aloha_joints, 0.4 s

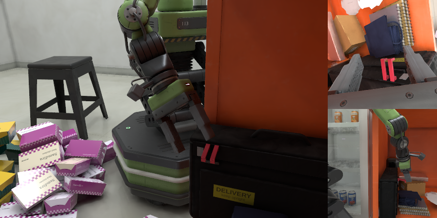R joints 29 89 -21 65 -45 -7 -142, 534 -205 278, 58 20 -79, -62 -53 -58, 70. Torso joints 12. Camera 965 -444 538, -86 35 -36, 39 92 -3
[0.499, 1.559, -0.358, 1.131, -0.783, -0.115, -2.477, 0.75, 0.012]

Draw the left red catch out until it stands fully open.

[0.512, 1.545, -0.366, 1.148, -0.805, -0.118, -2.491, 0.74, 0.012]
